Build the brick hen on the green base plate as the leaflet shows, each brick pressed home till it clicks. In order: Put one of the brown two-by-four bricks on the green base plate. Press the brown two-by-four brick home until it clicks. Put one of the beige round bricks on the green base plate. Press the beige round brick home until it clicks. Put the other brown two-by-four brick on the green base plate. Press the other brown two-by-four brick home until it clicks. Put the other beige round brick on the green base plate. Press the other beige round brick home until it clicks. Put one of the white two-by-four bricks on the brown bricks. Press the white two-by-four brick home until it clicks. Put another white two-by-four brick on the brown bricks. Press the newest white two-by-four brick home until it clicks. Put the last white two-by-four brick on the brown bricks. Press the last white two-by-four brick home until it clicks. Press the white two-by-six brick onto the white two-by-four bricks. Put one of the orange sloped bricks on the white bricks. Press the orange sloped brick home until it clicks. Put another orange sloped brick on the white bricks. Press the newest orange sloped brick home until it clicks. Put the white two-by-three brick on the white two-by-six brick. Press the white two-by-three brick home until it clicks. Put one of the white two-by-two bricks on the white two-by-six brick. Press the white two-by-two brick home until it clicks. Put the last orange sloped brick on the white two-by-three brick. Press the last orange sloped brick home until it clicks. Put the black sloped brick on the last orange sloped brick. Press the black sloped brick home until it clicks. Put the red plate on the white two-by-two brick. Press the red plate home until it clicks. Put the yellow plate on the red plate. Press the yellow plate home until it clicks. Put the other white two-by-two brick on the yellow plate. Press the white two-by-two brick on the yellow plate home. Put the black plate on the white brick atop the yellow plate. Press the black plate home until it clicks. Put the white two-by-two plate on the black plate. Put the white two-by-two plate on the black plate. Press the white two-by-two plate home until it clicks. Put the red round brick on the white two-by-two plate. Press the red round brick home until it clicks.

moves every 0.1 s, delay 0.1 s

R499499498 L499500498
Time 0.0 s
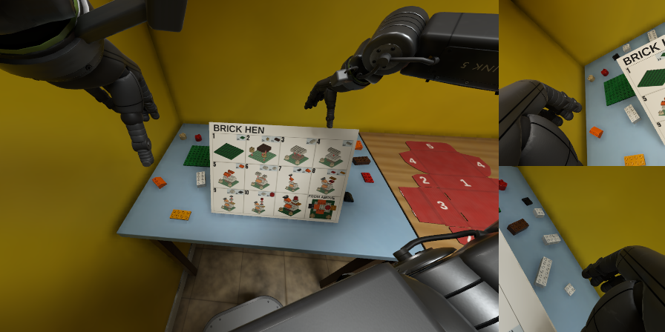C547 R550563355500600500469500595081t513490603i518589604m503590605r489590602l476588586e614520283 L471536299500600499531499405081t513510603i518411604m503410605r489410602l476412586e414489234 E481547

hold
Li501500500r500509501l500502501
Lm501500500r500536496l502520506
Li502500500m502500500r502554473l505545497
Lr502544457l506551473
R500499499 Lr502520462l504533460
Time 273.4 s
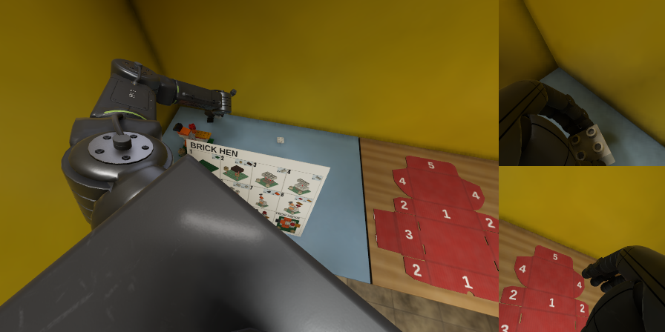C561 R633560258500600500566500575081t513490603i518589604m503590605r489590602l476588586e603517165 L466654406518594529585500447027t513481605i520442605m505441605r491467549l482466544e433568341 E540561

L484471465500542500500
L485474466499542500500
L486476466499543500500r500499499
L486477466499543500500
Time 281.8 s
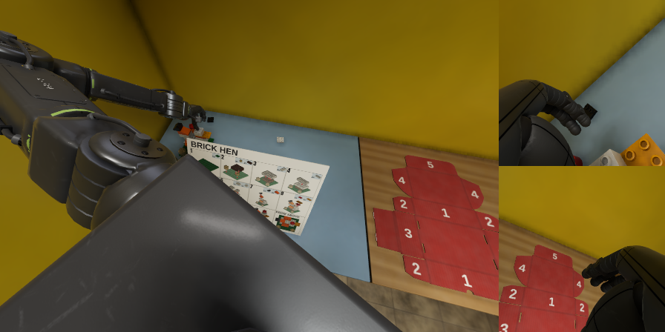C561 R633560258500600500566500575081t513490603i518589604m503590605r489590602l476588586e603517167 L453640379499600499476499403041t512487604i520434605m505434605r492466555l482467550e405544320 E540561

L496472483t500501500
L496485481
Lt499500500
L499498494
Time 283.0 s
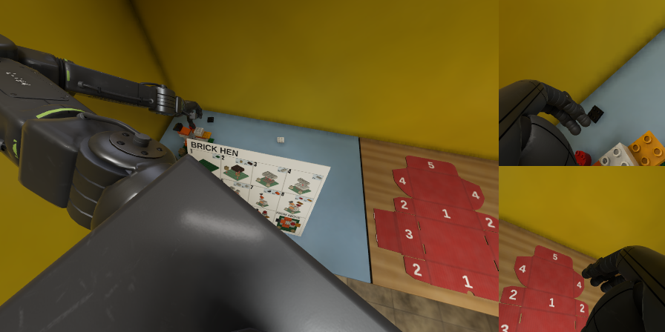C561 R633560258500600500566500575081t513490603i518589604m503590605r489590602l476588586e603517166 L452632374500600500475500403042t513488605i520434605m505434605r492466555l482467550e403538315 E540561

hold
hold
hold
Lt500502500i500496501m500504499
Lt500509501i498489501m499517490
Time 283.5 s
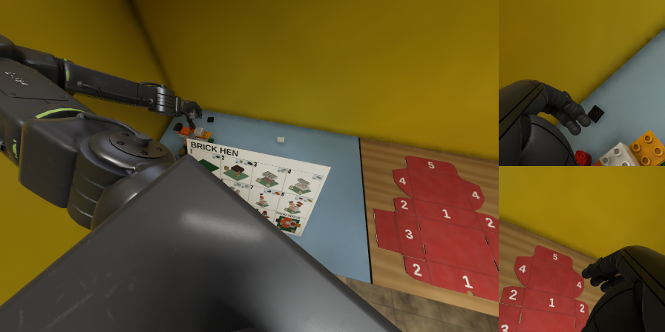C561 R633560258500600500566500575081t513490603i518589604m503590605r489590602l476588586e603517166 L451632374500600500475500403042t513488605i520434605m505434605r492466555l482467550e403538315 E540561

L500500499t500517500i495482500m499527474
Lt500519499i495482498m500524466
Lt500514498i495489497m501513472
Lm501503483
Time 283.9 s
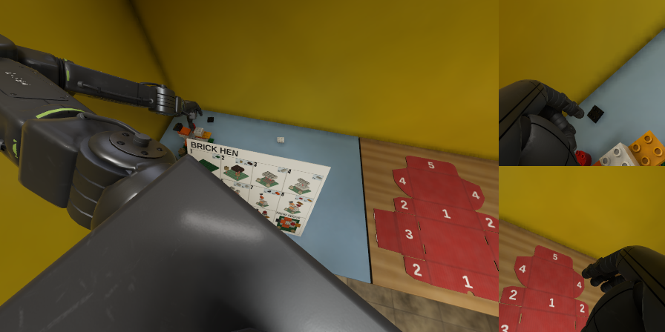C561 R633560258500600500566500575081t513490603i518589604m503590605r489590602l476588586e603517166 L452632374500600500475500403056t513506604i515414605m505462575r492466555l482467550e403538315 E540561

Lm500501492
Lm500500496
L500499502t500498501i500503501
L503498521500497500500t500492501i500508496
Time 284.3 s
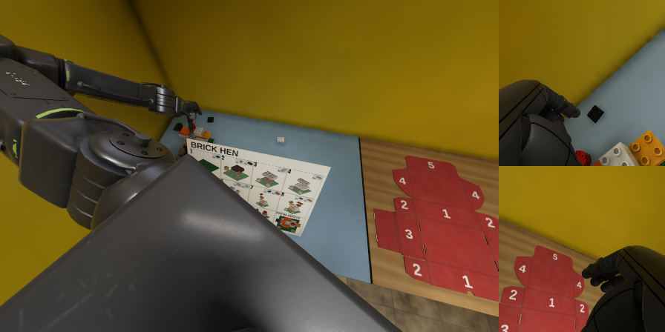C561 R633560258500600500566500575081t513490603i518589604m503590605r489590602l476588586e603517166 L451632374500600500475500403059t513510603i513415605m505464563r492466555l482467550e403538315 E540561

L506498543500493500500t500489498i500511491
L508504559500491500500t500489494i500510488
L508515565500489500500i500507489
L506530561500488500500i500503494
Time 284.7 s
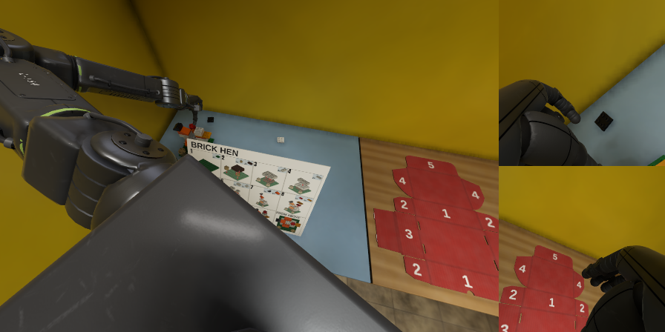C561 R633560258500600500566500575081t513490603i518589604m503590605r489590602l476588586e603517166 L453633387500600500482500402038t514496603i513429596m505464563r492466555l482467550e407545323 E540561

L503544554501488500500i500502497
L501554545501489500500t499504490
L499560538501489500500t499499488
L498557531501490500500
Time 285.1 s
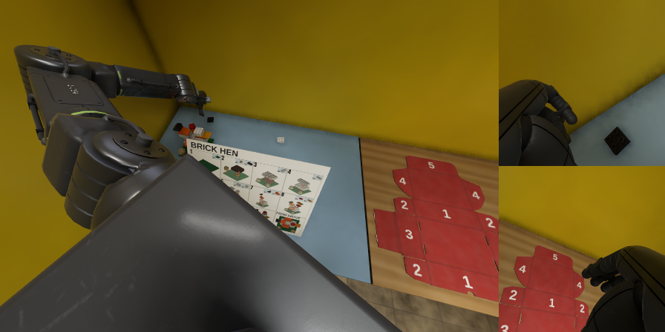C561 R633560258500600500566500575081t513490603i518589604m503590605r489590602l476588586e603517166 L454644402500600499493499400035t513495600i513431591m505464563r492466555l482467550e414557329 E540561

L498549524501492500500t500496495
L499533515t500499500i500501500
L499517508501497501500t500497500i501504499m500500499r500500499l500500499
Lt500499499i500501500m500499500r500501500l500501500
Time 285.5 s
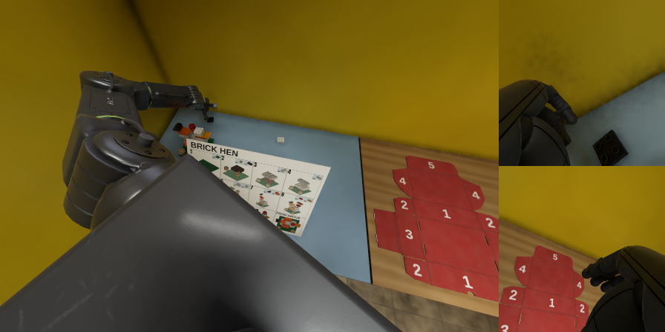C561 R633560258500600500566500575081t513490603i518589604m503590605r489590602l476588586e603517166 L454660411501600499502499400031t513491592i513432591m505464563r492466555l482467550e425572334 E540561

Lt500497498i500502500m500500499l500501500
Lt500499498i500498500m500500501r500500501l500500501
Lt500500499i500498500
hold
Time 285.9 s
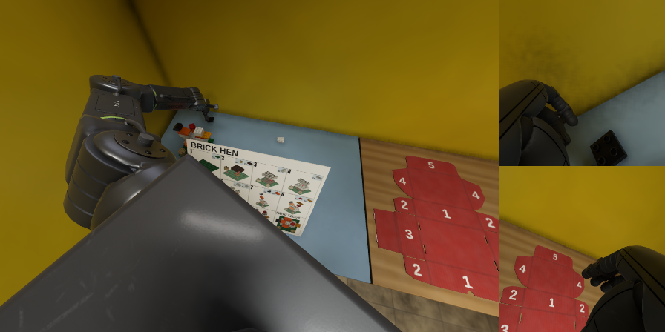C561 R633560258500600500566500575081t513490603i518589604m503590605r489590602l476588586e603517166 L454662412500600500503500400028t513489591i513433591m505463562r492467556l482468550e426573335 E540561

hold
hold
L500500500
Lm500500499
hold
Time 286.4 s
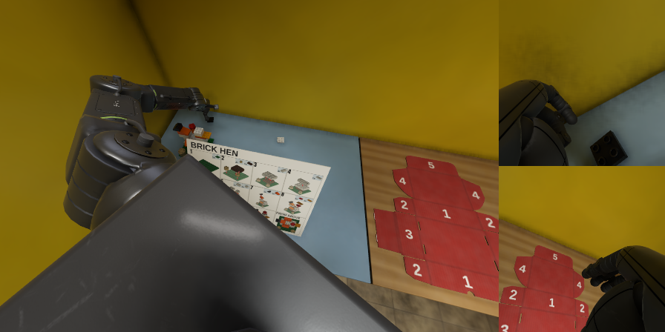C561 R633560258500600500566500575081t513490603i518589604m503590605r489590602l476588586e603517166 L454662412500600500503500400029t513489591i513432591m505463563r492466556l482467550e426574335 E540561

hold
L500499499
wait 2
L500508499
L500518500
L500525500
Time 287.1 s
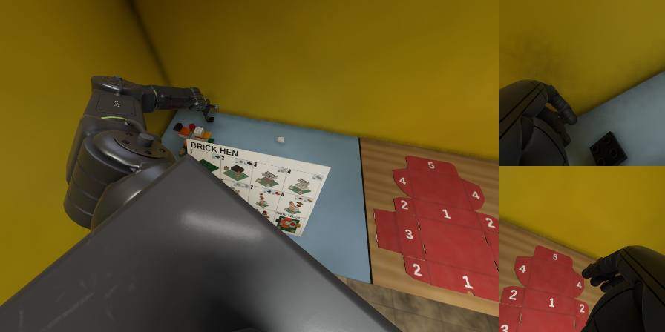C561 R633560258500600500566500575081t513490603i518589604m503590605r489590602l476588586e603517166 L454663412500600500503500400029t513489591i513432591m505463562r492466556l482467550e428575335 E540561

L500527501
L499522500
L499516499
L499509499
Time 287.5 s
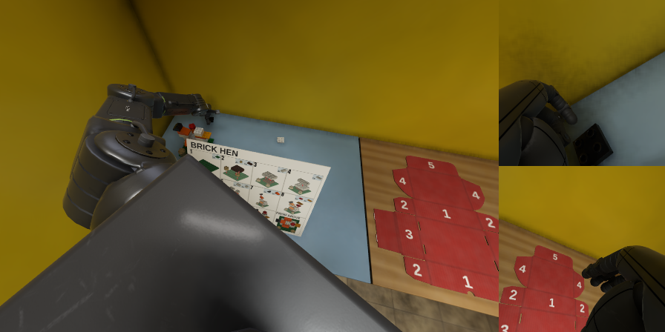C561 R633560258500600500566500575081t513490603i518589604m503590605r489590602l476588586e603517166 L454671413500600499503499400029t513489591i513432591m505463562r492466556l482467550e432581335 E540561

hold
hold
hold
hold
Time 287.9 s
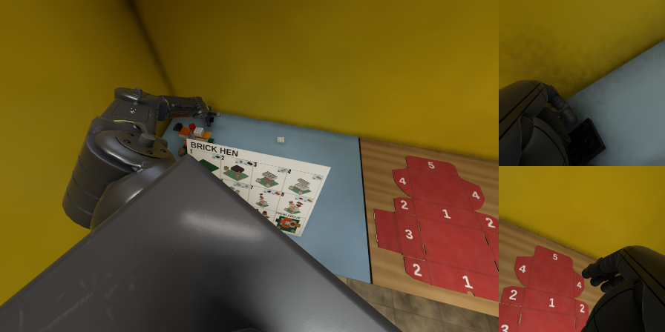C561 R633560258500600500566500575081t513490603i518589604m503590605r489590602l476588586e603517166 L454673413500600500503500400029t513489591i513432591m505463562r492466556l482467550e433582335 E540561

L500500499
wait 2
Lt500498500i500503500
Lt500495500i500505500
Lt501495500
Lt501496500i501505501
Lt501497500i501505501
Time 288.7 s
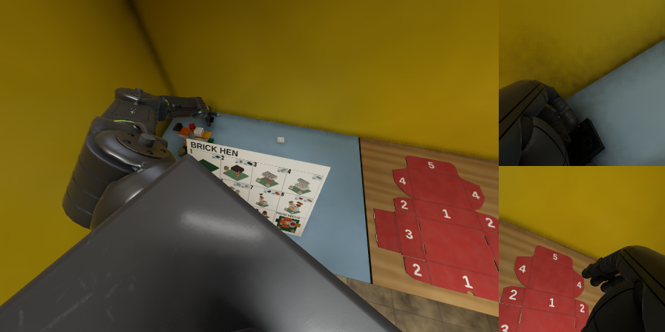C561 R633560258500600500566500575081t513490603i518589604m503590605r489590602l476588586e603517166 L454673413500600500503500400023t513485591i513436591m505463562r492466556l482467550e433582335 E540561

hold
Li500505500
Lt500498500i500505500
Lt500501500i500501500
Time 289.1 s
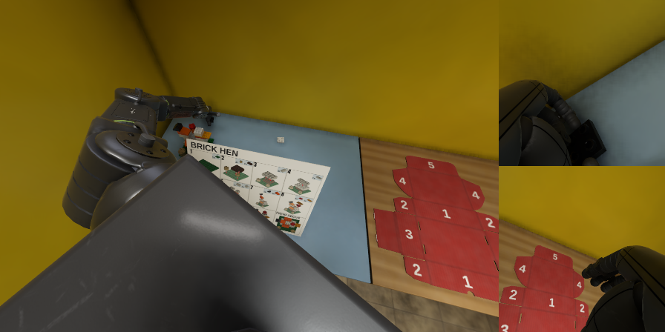C561 R633560258500600500566500575081t513490603i518589604m503590605r489590602l476588586e603517166 L454673413500600500503500400019t514483591i514441592m505463562r492466556l482467550e433582335 E540561

Lt500499499i500502499r500500499l500500499
Lt500497499i501503499m500500497r500500497l500500498
Ll501500498
Lt500496499i501505499l501500498
L500500499m500500497r500500498l501500498
Lr500500498l500500498
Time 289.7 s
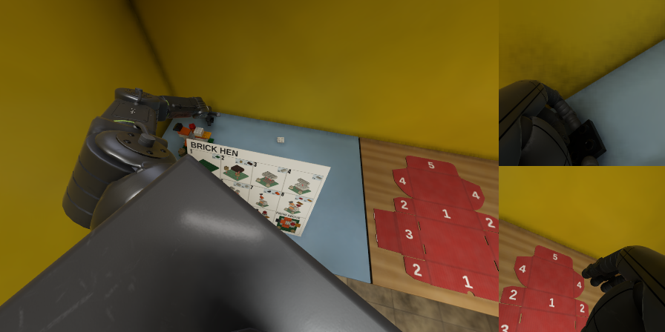C561 R633560258500600500566500575081t513490603i518589604m503590605r489590602l476588586e603517166 L454673413500600500503500400017t514482590i515442591m505463559r492466553l483467548e433582335 E540561

Lm500500497r500500498l500500498
hold
Lm500500498r500500498l500499498
L500496499
L500492499
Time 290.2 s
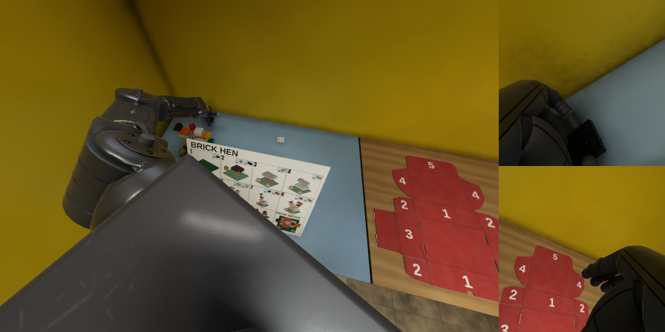C561 R633560258500600500566500575081t513490603i518589604m503590605r489590602l476588586e603517166 L454673413500600500503500400017t514481590i514442591m505463555r492466550l482467545e433582336 E540561

L499489499m500499499r499499499l500499499
L499487499e494488502
L499484499
L499481499
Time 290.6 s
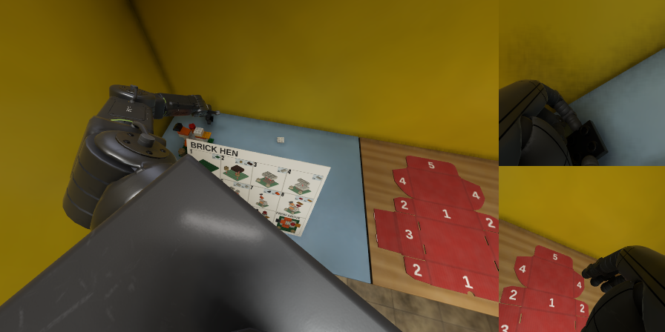C561 R633560258500600500566500575081t513490603i518589604m503590605r489590602l476588586e603517166 L454670413500600500503500400017t514481591i514442592m505462554r491466549l482465544e431580335 E540561

L500485499r500499499
hold
hold
L500498499
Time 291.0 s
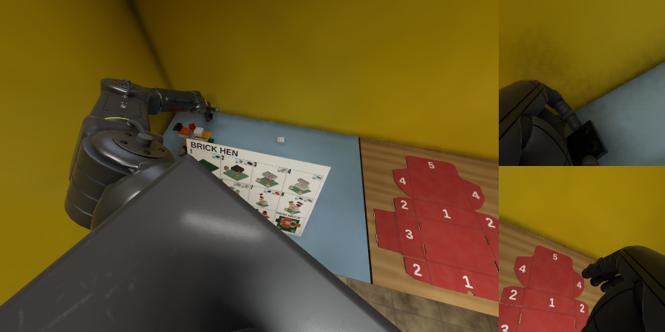C561 R633560258500600500566500575081t513490603i518589604m503590605r489590602l476588586e603517166 L454666413500600500503500400017t514481591i514442592m505462554r491465548l482465544e429576336 E540561

hold
hold
L500481489500502499500
L499463480500505498500
L498448472501507498500
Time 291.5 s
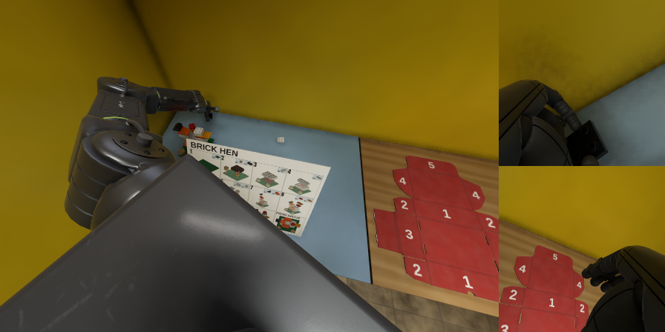C561 R633560258500600500566500575081t513490603i518589604m503590605r489590602l476588586e603517165 L454662411500600500501500400017t514481591i514442592m505462554r491465548l482465544e425572335 E540561

L498443467500508497500
L498442464500508497500
L499444462499509497500
L499449457498509498500
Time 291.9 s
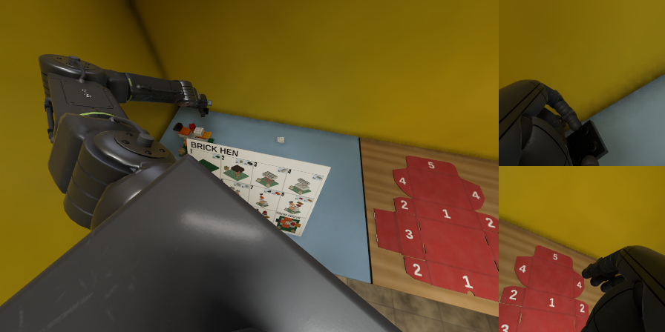C561 R633560258500600500566500575081t513490603i518589604m503590605r489590602l476588586e603517166 L454644401503600501493501400017t514481591i514442592m505462554r491465548l482465544e413556329 E540561

L498456451496509498500
L496470444495509499500
L495483439494508499500
L495494441494507500500
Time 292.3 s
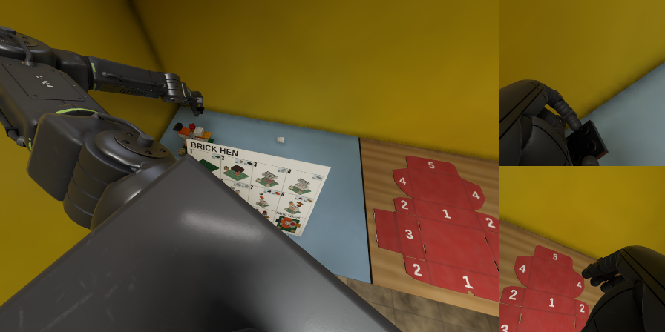C561 R633560258500600500566500575081t513490603i518589604m503590605r489590602l476588586e603517166 L453633386504600497484497401017t514481591i514442592m505462554r491465548l482465544e406542321 E540561

L496502449494506500500
L497512465494504500500
L498521480495502501500
L499524491496501501500
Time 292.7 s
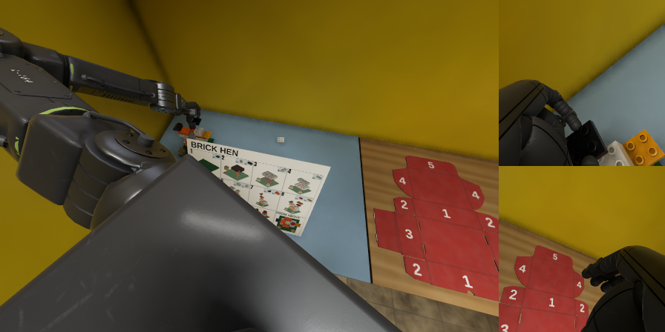C561 R633560258500600500566500575081t513490603i518589604m503590605r489590602l476588586e603517166 L451634374503600491479492403017t514481591i514442592m505462554r491465548l482465544e404538317 E540561

L500522496
L499514498
L500507498
hold
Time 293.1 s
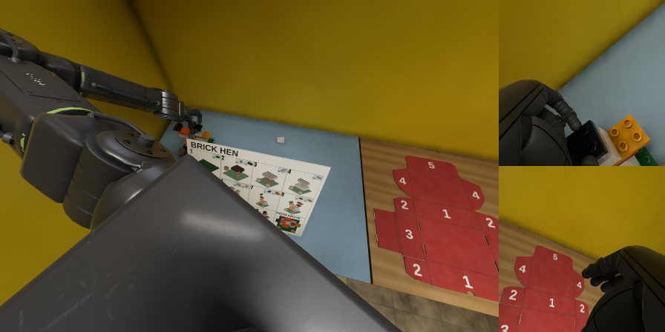C561 R633560258500600500566500575081t513490603i518589604m503590605r489590602l476588586e603517166 L451641372502599489478489403017t514481591i514442592m505462554r491465548l482465544e405541319 E540561

hold
hold
hold
L499500499500500499500
hold
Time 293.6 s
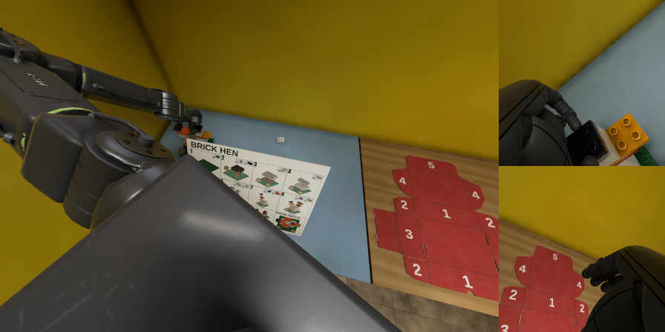C561 R633560258500600500566500575081t513490603i518589604m503590605r489590602l476588586e603517166 L451641372503599489478489403017t514481591i514442592m505462554r491465548l482465544e405542320 E540561

L499499499500499499500
hold
L500502499
L500505499
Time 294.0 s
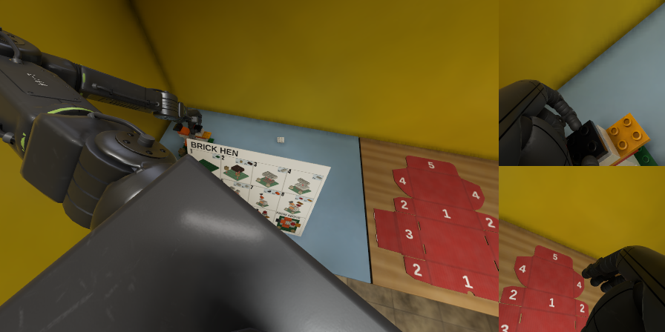C561 R633560258500600500566500575081t513490603i518589604m503590605r489590602l476588586e603517166 L451641372503599489479490403017t514481591i514442592m505462554r491465548l482465544e405542319 E540561

L500505499
L500503499
hold
hold
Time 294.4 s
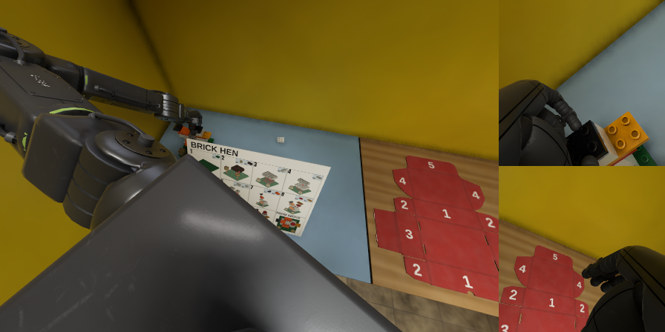C561 R633560258500600500566500575081t513490603i518589604m503590605r489590602l476588586e603517166 L451643372503599489479490403017t514481591i514442592m505462554r491465548l482465544e406543320 E540561

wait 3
L500501499
hold
hold
Li500504499
L499500500t500499500i500502500
L499499500t500501500i500499500
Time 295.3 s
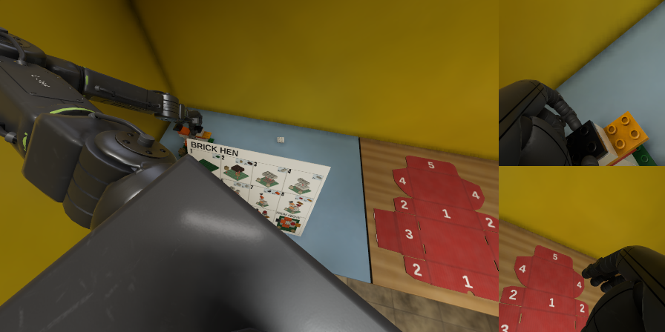C561 R633560258500600500566500575081t513490603i518589604m503590605r489590602l476588586e603517166 L451643372503599489479490403017t514481591i514441592m505462554r491465548l482465544e406543320 E540561

L499496500t500502500
L499481499t500503500i500498500
L500466500t500503500i500497500
L502468509503500501500t499506500i499493500m500501503r500501502l500501502
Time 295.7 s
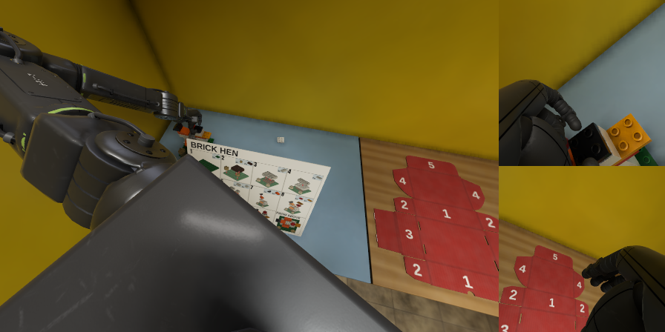C561 R633560258500600500566500575081t513490603i518589604m503590605r489590602l476588586e603517166 L451639372503599489479489403021t514484591i514439592m505462554r491465548l482465544e405540318 E540561

L505481520507501502500t499510504i499488503m500500505r500501504l500502503
L506495530509501503500t499513509i499485509m500500505r500501503l501502503
L507502533510500503500t500514512i499483512m500500505l500501504
L504506526507500502500t501511510i499490510r500500502
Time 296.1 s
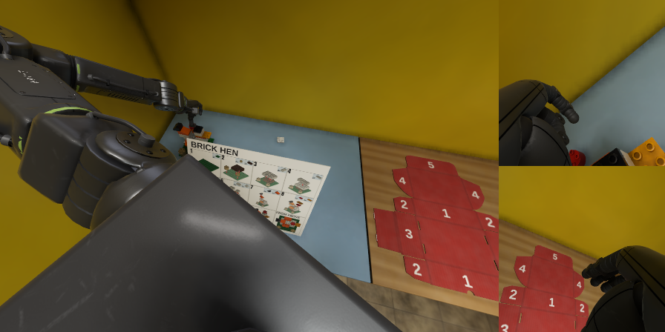C561 R633560258500600500566500575081t513490603i518589604m503590605r489590602l476588586e603517166 L453635380501600496479496402043t513498600i513421601m505463560r492466552l482468547e406541320 E540561

L502510514t501508505i500497504
L501516504t499503501i500500501m500500501
L500519500t499501500r500500502l501500501
L500518499501500500500
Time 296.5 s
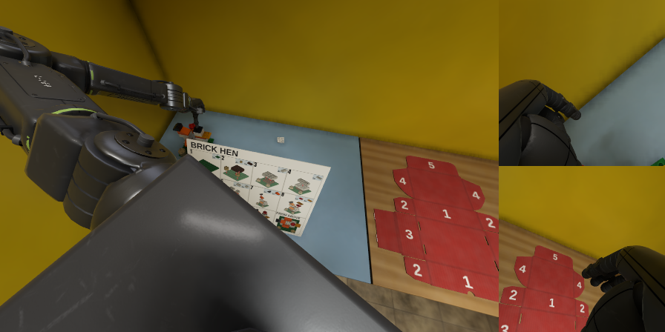C561 R633560258500600500566500575081t513490603i518589604m503590605r489590602l476588586e603517166 L454639384500600499479499402054t513506604i512416605m505463562r492466554l482468550e407545322 E540561

L499515500
Lr500500501
L498508499t500496501
L497489499
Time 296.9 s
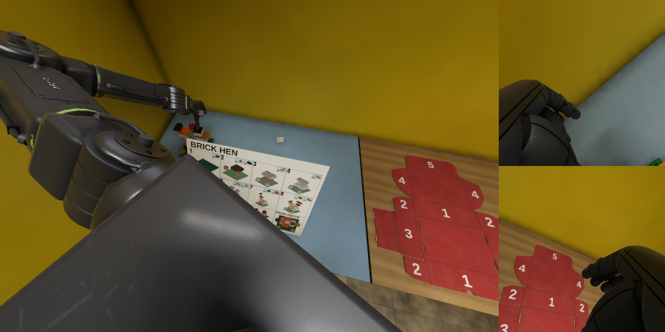C561 R633560258500600500566500575081t513490603i518589604m503590605r489590602l476588586e603517167 L454640385500600498478498402057t511509604i512416605m505463562r492466555l482468550e407547324 E540561

L496470496t502495501
L495465484t502496501
L494470470t501499500e486474476
L495483470t500501500
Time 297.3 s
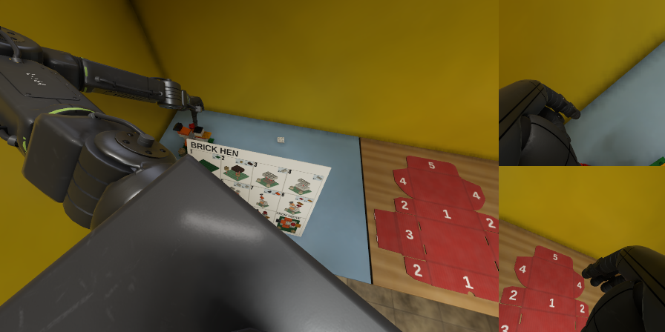C561 R633560258500600500566500575081t513490603i518589604m503590605r489590602l476588586e604517165 L453632380500600500479500402052t513504605i512416605m505463562r492466555l482468550e405540318 E540561

L497492480t500502500
hold
hold
hold
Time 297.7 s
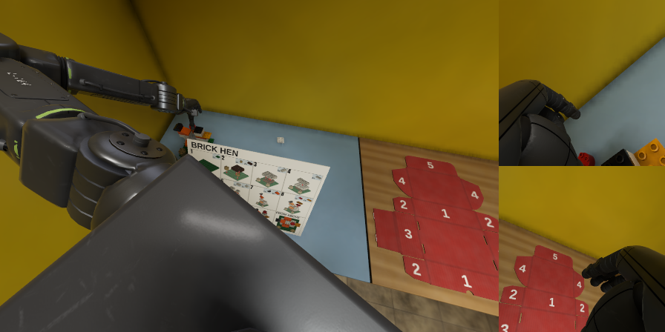C561 R633560258500600500566500575081t513490603i518589604m503590605r489590602l476588586e603517166 L452631376500600500479500402054t513506605i512416605m505463562r492466555l482468550e403538316 E540561

hold
hold
hold
L500499498
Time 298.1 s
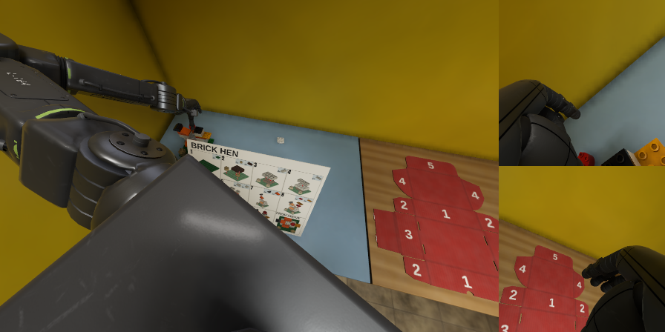C561 R633560258500600500566500575081t513490603i518589604m503590605r489590602l476588586e604517166 L452631376500600500479500402054t513506605i512416605m505463562r492466555l482468550e403538315 E540561

L499499498
hold
hold
hold
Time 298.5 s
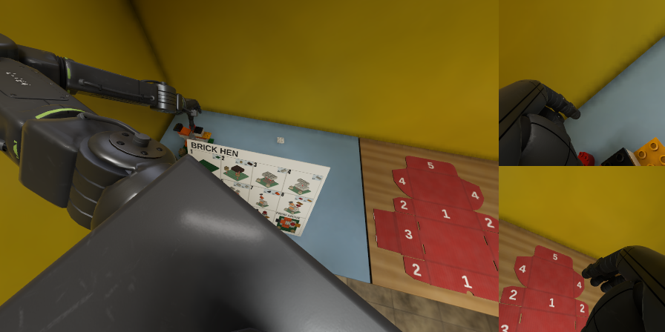C561 R633560258500600500566500575081t513490603i518589604m503590605r489590602l476588586e604517166 L452631375500600500479500402054t513506605i512416605m505463562r492466555l482468550e403538315 E540561

L524500503t500498500i500502500
L549502507500499500500t500495497i500508493
L569505509500498500500t500491493i500511489
L577507510t500489487i501511486
L578512508500497500500t500490488i500502494
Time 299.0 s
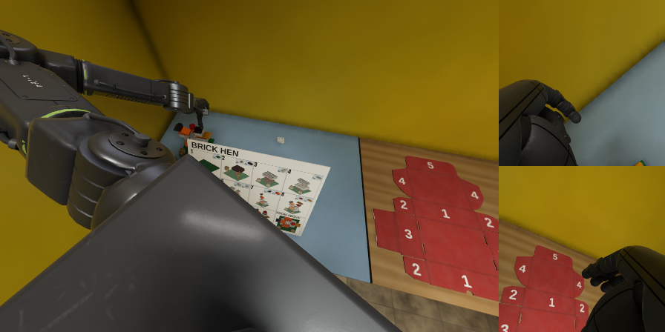C561 R633560258500600500566500575081t513490603i518589604m503590605r489590602l476588586e604517166 L466632378500600500480500402040t513497601i512428597m505463562r492466555l482468550e408548324 E540561

L578516505500497500500t499497493i500503496
L577522502501496500500t500498498i500500499
L576525501501496500500t500499501i501504498m500500499r500500499l500500499
L575529500501496500500t500499500i500501500m500500501r500500501l500499500
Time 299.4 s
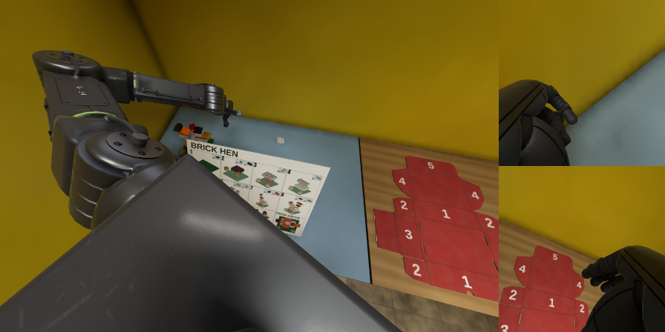C561 R633560258500600500566500575081t513490603i518589604m503590605r489590602l476588586e603517166 L490638379499600500483499401032t513491592i513431592m505463562r492466555l482468550e422565335 E540561

L570530499t500498499i500501500m500501500r500500501
L551522498501498499500t500499498i500499500m500500501r500500501
L529513498
L511504498501499499500l500501500
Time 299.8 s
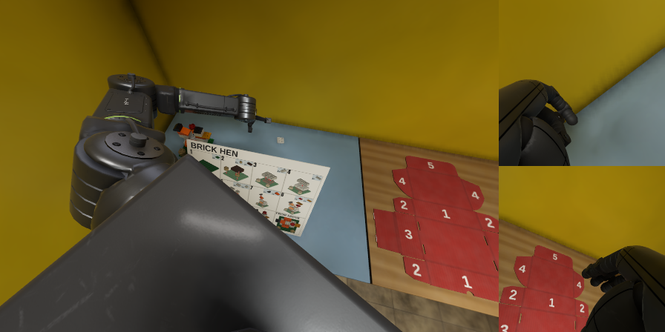C561 R633560258500600500566500575081t513490603i518589604m503590605r489590602l476588586e603517166 L510646379499600500486500401029t513489591i513432591m505463562r492466556l482467550e437578339 E540561

hold
hold
hold
hold
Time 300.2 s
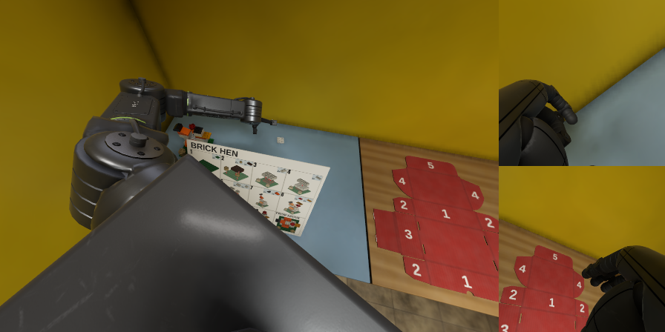C561 R633560258500600500566500575081t513490603i518589604m503590605r489590602l476588586e603517166 L512647379500600500487500401029t513489590i513432591m505463563r492466556l482468550e438578340 E540561

hold
L499500500
L499500500
hold
hold
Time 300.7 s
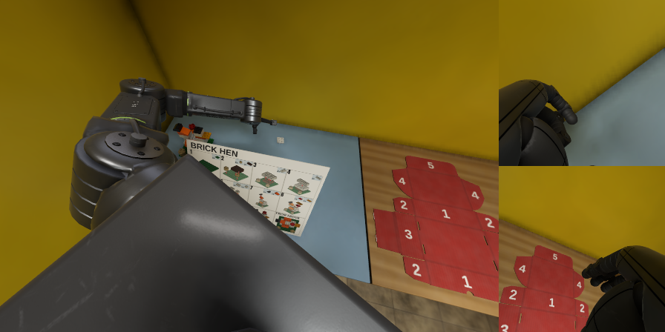C561 R633560258500600500566500575081t513490603i518589604m503590605r489590602l476588586e603517166 L512647379500600500487500401029t513489590i513432591m505463563r492466556l482468550e438578340 E540561

hold
Le504491506
Le507483510
Le508477512
Le510476512
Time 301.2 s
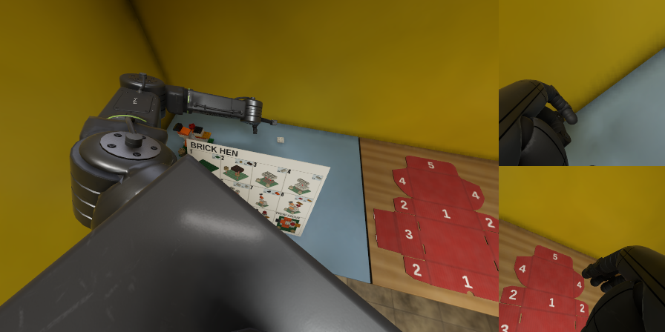C561 R633560258500600500566500575081t513490603i518589604m503590605r489590602l476588586e603517166 L512647379500600501487501401029t513489590i513432591m505463563r492466556l482468550e440574342 E540561

Le510475511
Le513475511
Le515474511
Le515475510
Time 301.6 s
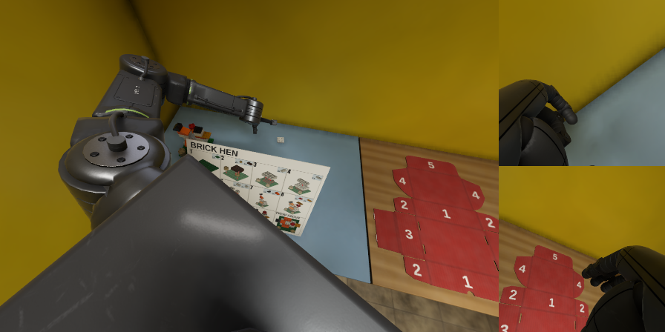C561 R633560258500600500566500575081t513490603i518589604m503590605r489590602l476588586e603517166 L512647379500600501487501401029t513489590i513432591m505463563r492466556l482468550e443566345 E540561

hold
hold
hold
hold
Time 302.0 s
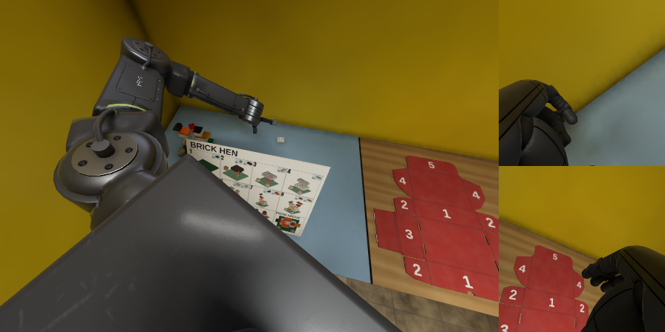C561 R633560258500600500566500575081t513490603i518589604m503590605r489590602l476588586e603517166 L512646379500600501487501401029t513489590i513432591m505463563r492466556l482468550e445561347 E540561

hold
L522510499499499500500
L545520498499497500500e552515508
L564530498499496500500e573522507
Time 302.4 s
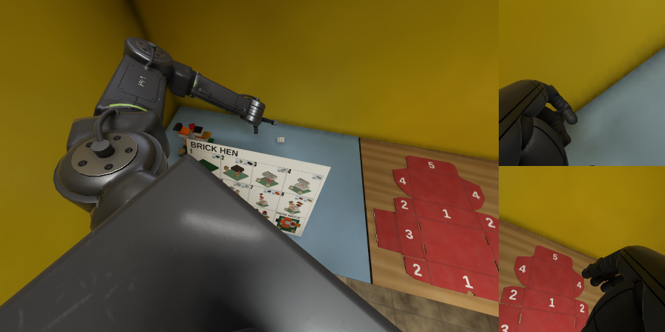C561 R633559258500600500566500575081t513490603i518589604m503590605r489590602l476588586e604517166 L517649379500600500488500401029t513489590i513432591m505463563r492466556l482468550e451563348 E540561

L570533497500496500500
L564532496500496500500
L552527496
L534518496501497499500
